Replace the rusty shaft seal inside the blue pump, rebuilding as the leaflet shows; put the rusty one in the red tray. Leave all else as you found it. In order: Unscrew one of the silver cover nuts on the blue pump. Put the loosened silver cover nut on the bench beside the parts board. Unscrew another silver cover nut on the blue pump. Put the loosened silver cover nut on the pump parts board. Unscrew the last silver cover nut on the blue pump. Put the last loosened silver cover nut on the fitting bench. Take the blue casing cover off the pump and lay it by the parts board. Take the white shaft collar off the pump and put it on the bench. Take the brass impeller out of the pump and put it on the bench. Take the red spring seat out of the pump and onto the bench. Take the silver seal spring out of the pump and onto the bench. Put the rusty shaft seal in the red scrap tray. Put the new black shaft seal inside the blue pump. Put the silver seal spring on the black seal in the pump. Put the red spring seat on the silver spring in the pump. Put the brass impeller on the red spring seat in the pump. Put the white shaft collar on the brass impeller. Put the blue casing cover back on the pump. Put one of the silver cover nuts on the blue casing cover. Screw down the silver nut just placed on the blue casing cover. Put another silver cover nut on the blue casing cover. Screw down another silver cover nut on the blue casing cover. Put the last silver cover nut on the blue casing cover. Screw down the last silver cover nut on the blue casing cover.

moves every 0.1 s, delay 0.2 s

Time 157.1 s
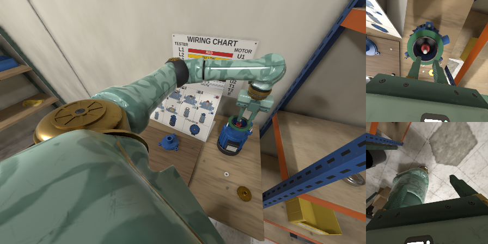C546 R582657198500600500546500411110e556599131 L567595345500600499591500460030e496547351 E555546

hold
hold
hold
L499505500
L499512500
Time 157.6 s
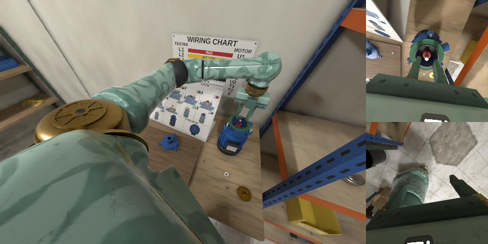C546 R582657198500600500546500411110e556599131 L567596346500600500591500460030e495547351 E555546

L500520500
L500524500
L500519500
L500510500
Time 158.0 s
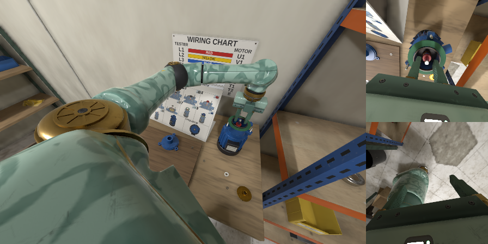C546 R582657198500600500546500411110e556599131 L567603346500600500592500460030e495552351 E555546

L500503500
L499501500500500500470
hold
hold
